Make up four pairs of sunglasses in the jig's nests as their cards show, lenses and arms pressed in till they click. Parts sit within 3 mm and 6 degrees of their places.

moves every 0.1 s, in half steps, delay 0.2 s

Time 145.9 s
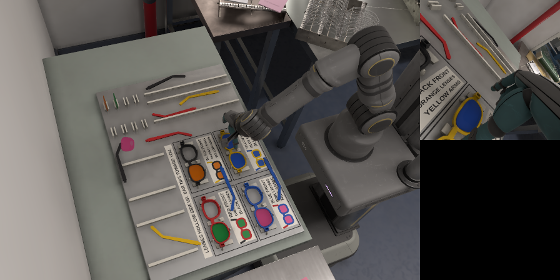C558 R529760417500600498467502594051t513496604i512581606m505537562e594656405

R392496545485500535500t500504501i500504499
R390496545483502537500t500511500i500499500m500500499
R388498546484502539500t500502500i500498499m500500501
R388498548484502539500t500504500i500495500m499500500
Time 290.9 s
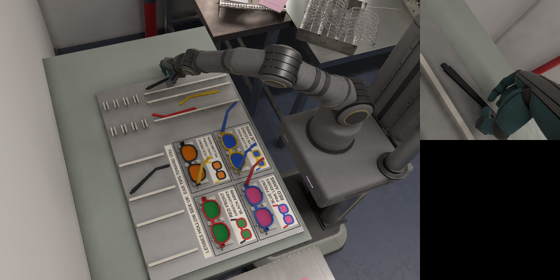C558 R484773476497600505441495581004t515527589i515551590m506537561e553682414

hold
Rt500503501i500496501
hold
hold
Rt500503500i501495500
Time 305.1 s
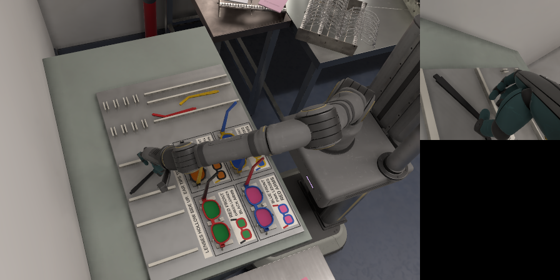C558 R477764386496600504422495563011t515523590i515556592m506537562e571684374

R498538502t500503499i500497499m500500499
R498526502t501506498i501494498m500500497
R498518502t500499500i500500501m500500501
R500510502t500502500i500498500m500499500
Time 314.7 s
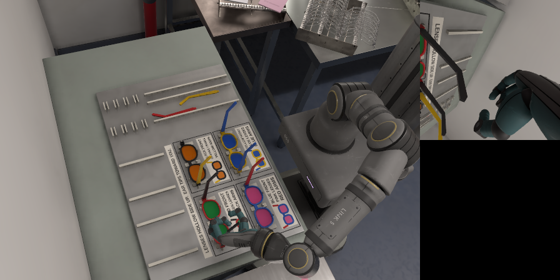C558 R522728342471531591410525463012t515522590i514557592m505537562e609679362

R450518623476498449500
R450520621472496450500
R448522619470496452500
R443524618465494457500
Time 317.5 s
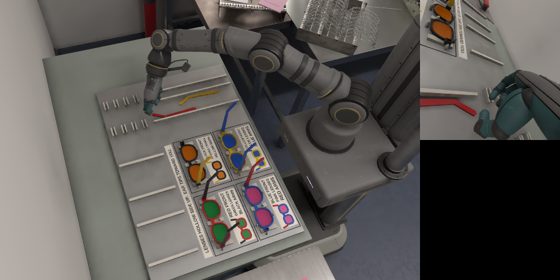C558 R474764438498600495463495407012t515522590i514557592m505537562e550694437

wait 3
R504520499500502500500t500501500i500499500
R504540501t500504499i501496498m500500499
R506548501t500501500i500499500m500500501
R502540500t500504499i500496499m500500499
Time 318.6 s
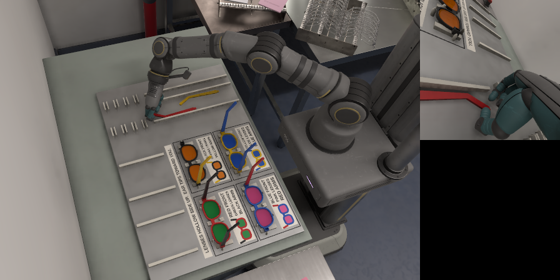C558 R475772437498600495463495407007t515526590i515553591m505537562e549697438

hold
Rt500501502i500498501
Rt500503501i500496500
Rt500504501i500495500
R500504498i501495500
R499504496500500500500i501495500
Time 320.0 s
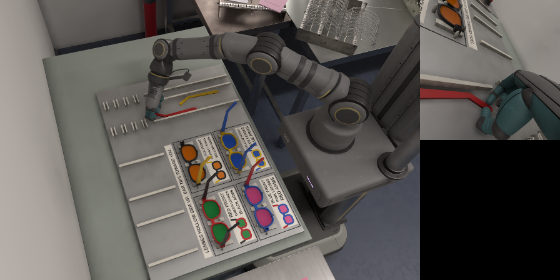C558 R475773438498600495462495408001t515527589i516545591m505537561e549697438

hold
Rm500500497
R500500498t501506498i501495497
R500498498
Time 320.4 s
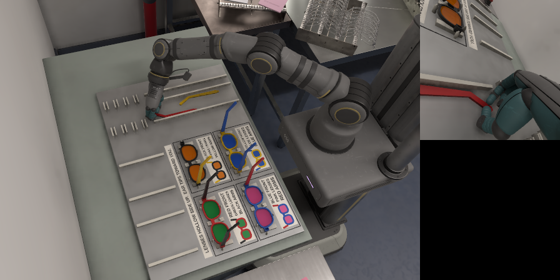C558 R475773438498600495462495407001t515528590i516545591m505537558e549697438

R500488498m500500498
R500476498
R500462500
R500458500m500501498
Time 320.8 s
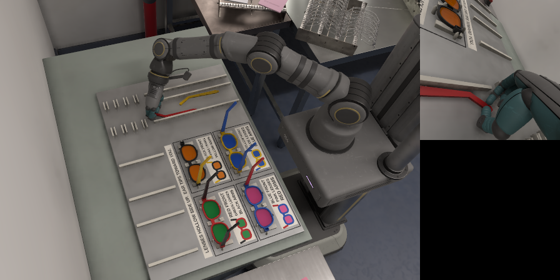C558 R475771437498600495463495407000t514528590i516545592m505537555e550696438

R500468500
hold
Rt501507497i501494497
hold
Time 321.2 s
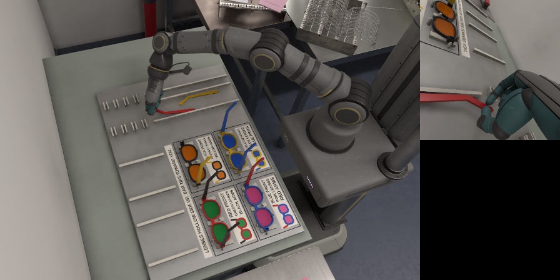C558 R475766437498600495462495407001t514528590i516545591m505538553e551693437

hold
R500492500
R500482500
R500470500
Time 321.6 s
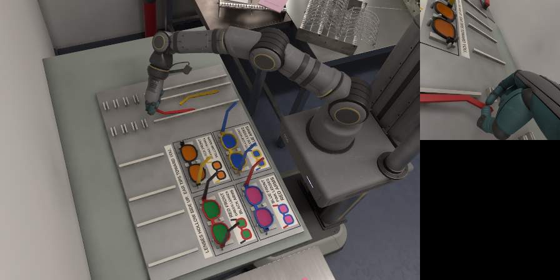C558 R475766437498600495463495407001t514528590i516545592m505538553e551693437

R500462500
R500454500
R500452500
R500464498
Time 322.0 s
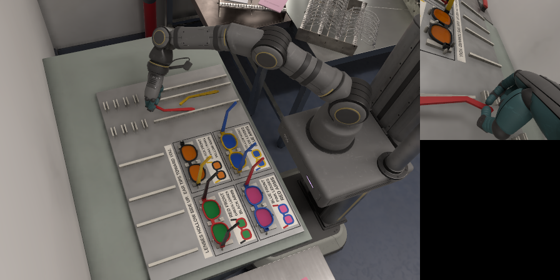C558 R475759437498600495462495407000t515528590i516545592m505538553e552690437

hold
hold
hold
hold
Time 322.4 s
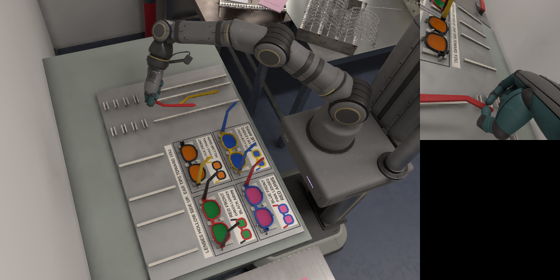C558 R475755437498600495462495407000t515528590i516545592m505538553e553688437

R500500498500502500500
R500504490500504500500
R499508480500508498500
R499512466500514498500e502480473
R501518451499522496500e504474463
R502522435499530496500e509464452
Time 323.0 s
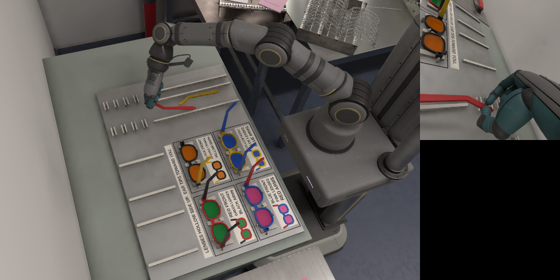C558 R475756435498600495459495409000t515528590i516545592m505538553e553687436

R502522421497542494500e514458447
R502520407495554493500e520452434
R503514390493572491500e530446420
R505502378491586491500e543442408
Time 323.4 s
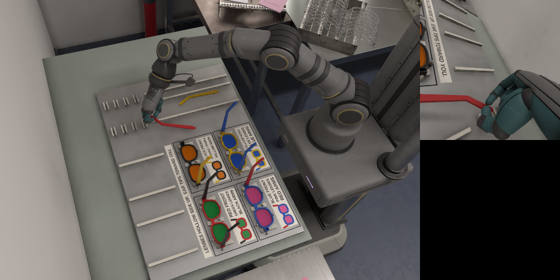C558 R475760423500600494441495420000t515528590i516545592m505538553e554681428

R504482380491594491500e552444405
R502468394491590493500e555456411
R499460415491576495500e550470419
R498458432492560499500e545482424
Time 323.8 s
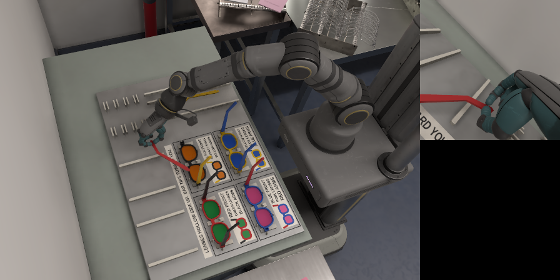C558 R476759401501599488408496462000t515528590i516545592m505538553e561671412

R497456444492548499500
R498458450494542501500
R499458456494538501500
R502458457494534501500
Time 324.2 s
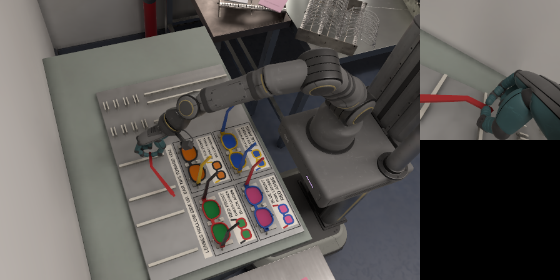C558 R475752388497598483400496499000t515528590i516545592m505538553e569667398

R502458461494530501500
R503460465496528499500
R501462469496524501500
R502466473496522501500
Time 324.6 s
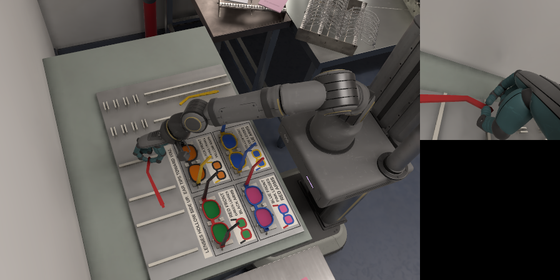C558 R475744381492598480402496520000t515528590i516545592m505538553e576668385

R503472479498516500500e518508475
R502480486498512500500
hold
hold
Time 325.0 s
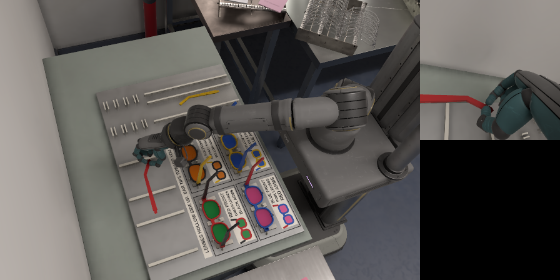C558 R476738375489597480406497533000t515528590i516545592m505538553e582671377

hold
hold
hold
R500500502
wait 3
R501524504
R501552504
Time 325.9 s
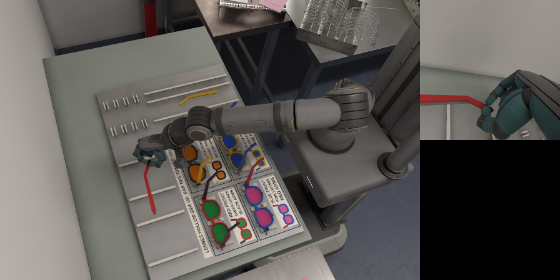C558 R476737375489597479406496534000t515528590i516545592m505538553e582671377

R499582504
R498596502
R498596502
R500586502
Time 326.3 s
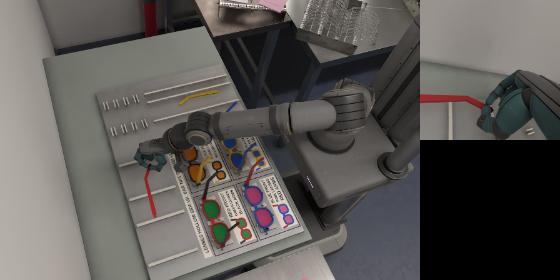C558 R476748375489597480406497534000t515528590i516545592m505538553e578674377

R500566502
R500548502
R500528502
hold
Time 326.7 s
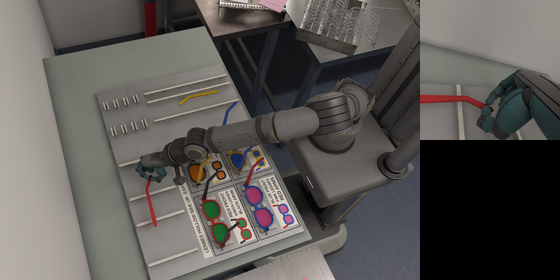C558 R476762375489597480406497534000t515528590i516545592m505538553e573677377

hold
hold
R500508500494498499500
R498512500488494500500
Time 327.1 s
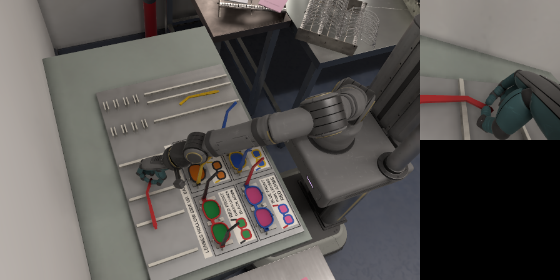C558 R476765376489597480406496534000t515528590i516545592m505538553e572678378

R498516500484492498500
R496510499484492500500
R498510498
R498510498494498501500
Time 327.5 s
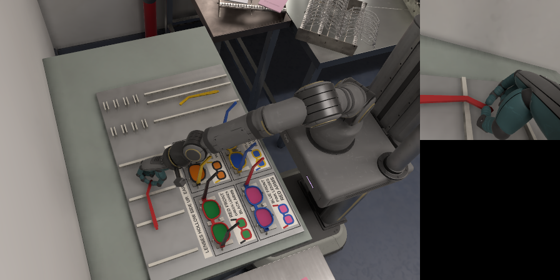C558 R476767375490596474405499531000t515528590i516545592m505538553e568675385

R500512500498498500500
R498510500
hold
hold
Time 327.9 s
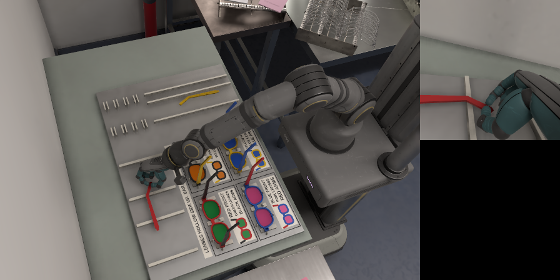C558 R476769375490595469404500529000t515528590i516545592m505538553e564674392

R500500502
hold
hold
Rt500505498i501495497
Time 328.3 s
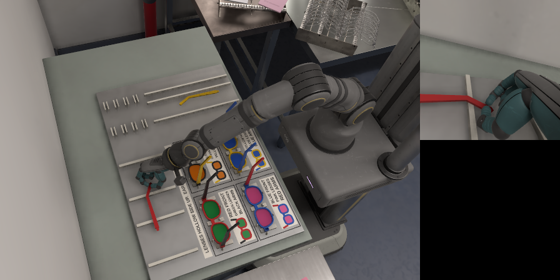C558 R476770375490595469404500529000t515528590i516545592m505538553e564674393

Rt500502499i500498499
Rt500499500i500501500
Rt500498500i500502500
Rt500497500i500503500
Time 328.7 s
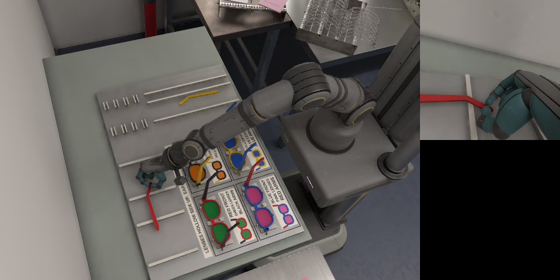C558 R476770375490595469404500529000t515528591i516545592m505538553e563674393

Rt500495500i499508500m500499503
Rt500497500m500500505
Rt500499500m500500505
R500498500t500501500m500500505
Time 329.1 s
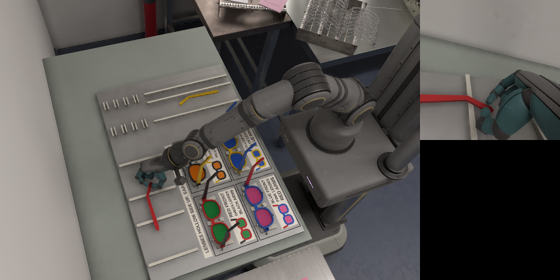C558 R476770375490595469404500529007t515524590i515550592m505537555e563674393

R500486500m500499504
R500470500502498500500
R502444498506492499500m500500502
R503422495512484498500
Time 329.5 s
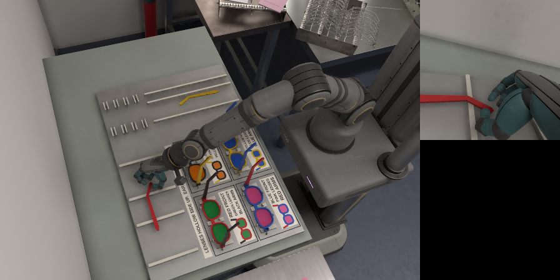C558 R476770375490595469404500529008t514525590i515553592m505537560e564674393

R507408491516474498500
R506408487520468499500
R503428483522464501500e529484491
R503456479520464501500
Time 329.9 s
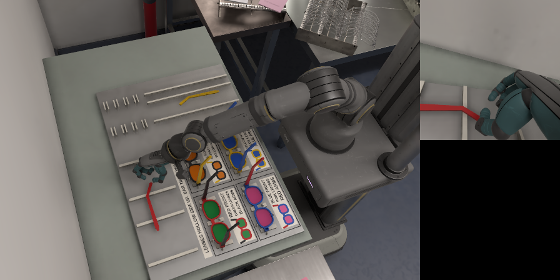C558 R477757374494596474402499520008t514525590i515554592m505536562e571670388

R500490476519462503500
R500518474517462505500
R498546472515462508500
R495564470514462510500
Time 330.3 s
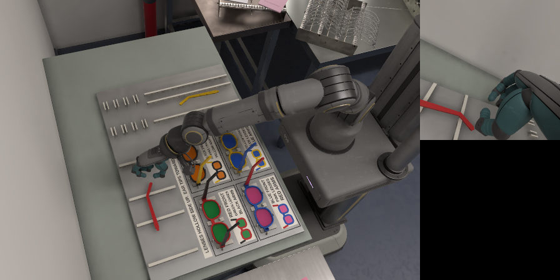C558 R477748370498599487400497494008t514525590i515554592m505537562e574668388

R495568470512464510500
R496560474510470511500
R497536482505482507500
R499514492503492504500
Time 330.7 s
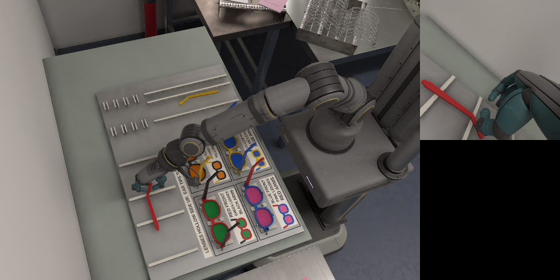C558 R477758365494600495404493473008t514525590i515554592m505537562e568671392

hold
hold
hold
R498520500
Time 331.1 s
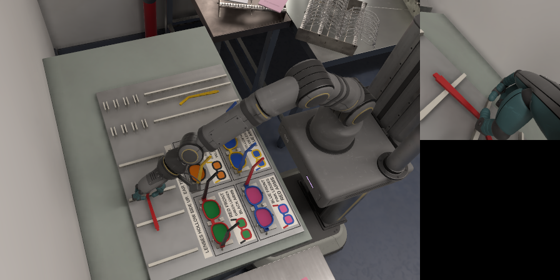C558 R476763363492600497407491465008t514525590i515554592m505537562e565672394

R498538500
R498544500498500500500
R498534500
R498526500
R498518500
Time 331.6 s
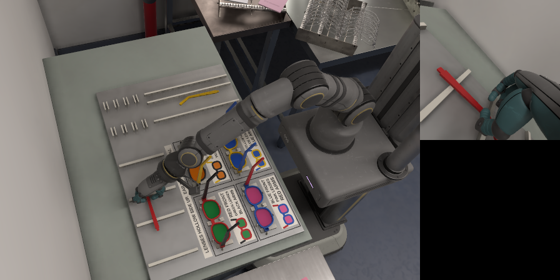C558 R476769363491600497407491465008t514525590i515554592m505537562e561675397

hold
hold
R500500500
hold
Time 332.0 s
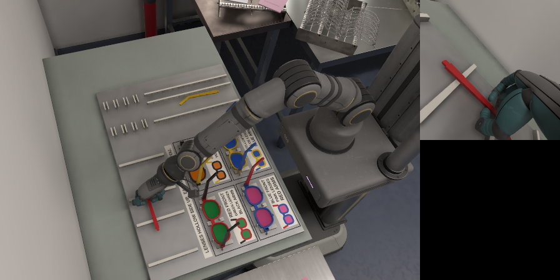C558 R476772363491600496407491465008t514525590i515554592m505537562e559677397

hold
Rt500502500i500497500
Rt500505500i500495500
Ri501495500
Ri501495500
Rt500502500i501495500
Rt500502500i500495500
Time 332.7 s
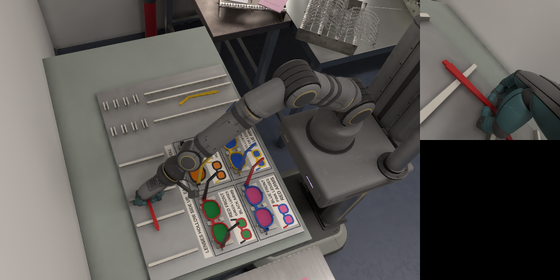C558 R476772363491600496407491465001t514529591i515549592m505537562e559677397

Rt500499499i500498498
Rt500501498i500498497m500500498
R500498502m500500497
R500486502t501504498i501497499
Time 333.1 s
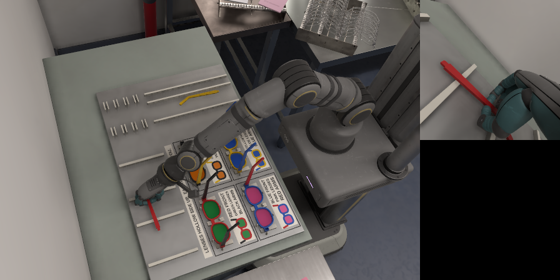C558 R476772363491600496407491465000t514528591i516546592m505537562e559677397

R500470500t501504499m500500497
R500458500
R500456500i500497499m500500497
R500468502
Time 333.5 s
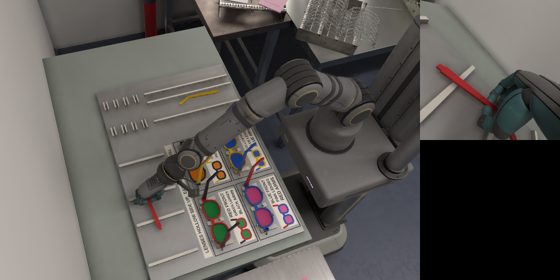C558 R476769363491600496407490465000t515529590i516546592m505537558e562675396

hold
hold
hold
R500470500
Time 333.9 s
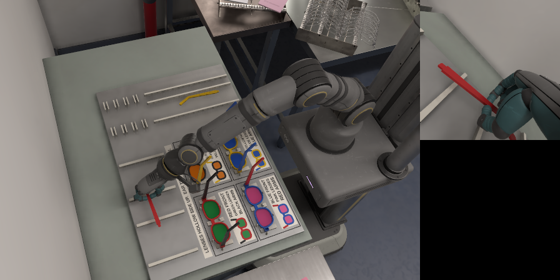C558 R476764363491600496407490465000t515529590i516546592m506537556e564673395

R500438500
R500404500
R500386500
R500376500
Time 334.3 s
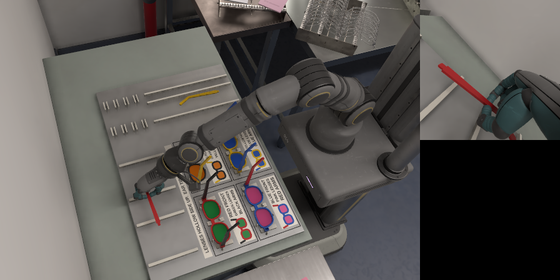C558 R476757363491600496407490465000t515529590i516546592m506537556e568670393

R500374500e547472489
R502374502502500502500
R506374499504500501500
R520376497511500504500
